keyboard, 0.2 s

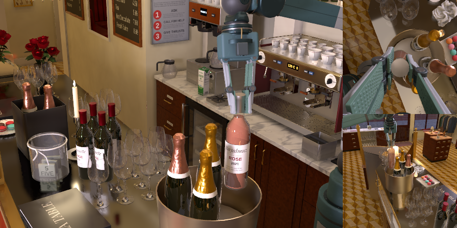R 201 464 1231, 5 94 -33, -99 1 -13, 27. Camera 2180, 0 37 93, 100 0 0

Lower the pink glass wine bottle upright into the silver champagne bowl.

> a11 f38 s15 x27
